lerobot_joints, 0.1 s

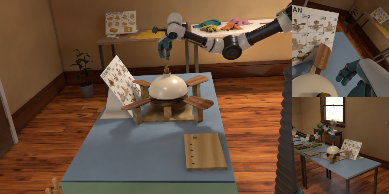R joints 47 39 67 -7 -101 61, 477 -633 1082, 0 0 -100, 2 -100 0, 45, tips 15 17 124, 24 77 125, 6 77 126, -10 40 66, -21 40 59. Torso joints 400. Base. Camera 1140 863 1524, -31 -87 -38, -93 37 -9
{"j1.pos": 46.6, "j2.pos": 38.8, "j3.pos": 67.0, "j4.pos": -6.7, "j5.pos": -101.3, "j6.pos": 60.7, "grip.pos": 47, "thumb_x.pos": 15.0, "thumb_y.pos": 17.2, "thumb_z.pos": 124.4, "index_x.pos": 23.6, "index_y.pos": 76.6, "index_z.pos": 125.3, "middle_x.pos": 6.5, "middle_y.pos": 77.3, "middle_z.pos": 125.5, "ring_x.pos": -10.0, "ring_y.pos": 40.0, "ring_z.pos": 66.1, "little_x.pos": -21.2, "little_y.pos": 39.5, "little_z.pos": 59.3, "t1.pos": 400.1, "forward.pos": 0.0, "left.pos": 0.0, "turn_left.pos": 0.0}

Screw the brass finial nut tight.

{"done": true}
